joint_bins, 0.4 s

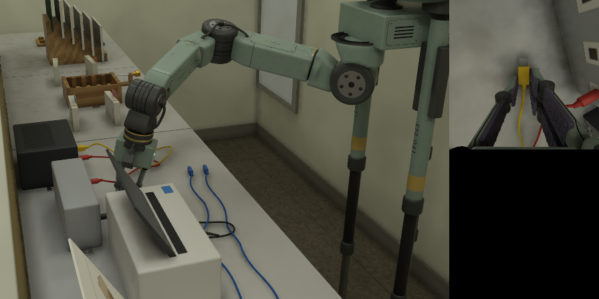R joints 39 103 -99 91 -90 78 -12, 825 36 21, 20 -9 -98, 88 -42 22, 17. Torso joints 567. Base. Camera 1048 1262 666, -32 -86 -39, -94 35 1

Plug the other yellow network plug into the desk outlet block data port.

127 127 129 124 131 129 125 37 128 128 128 128
